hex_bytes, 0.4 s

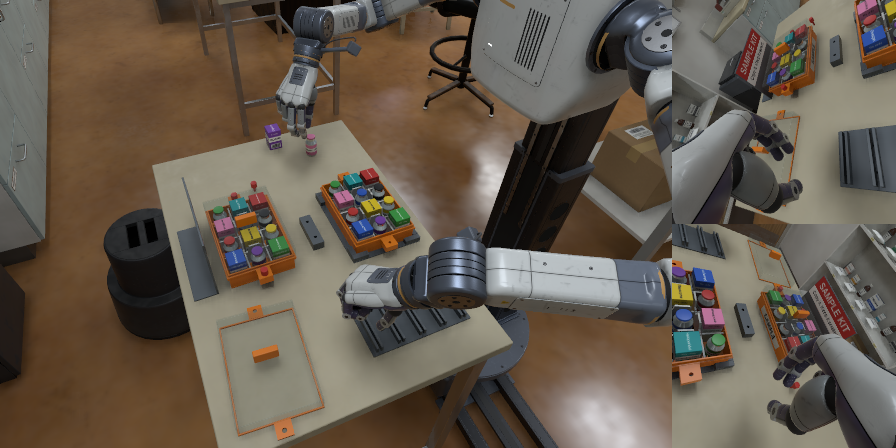R -71 608 889, 0 100 0, -37 0 -93, 23, tips 15 28 124, 24 66 126, 7 65 125, -10 40 66, -21 39 60. L 56 624 393, -8 100 -6, 81 3 -59, 31, tips 15 -24 124, 24 -70 126, 6 -69 125, -10 -41 66, -21 -39 59. Base. Camera 761, 0 72 69, 100 0 0

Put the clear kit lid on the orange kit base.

800800800800800800C2A8008008008008008008008008008008008008008008004A04709E18D461ACEFAD0800800800800800800800800800800800800800800800800800800
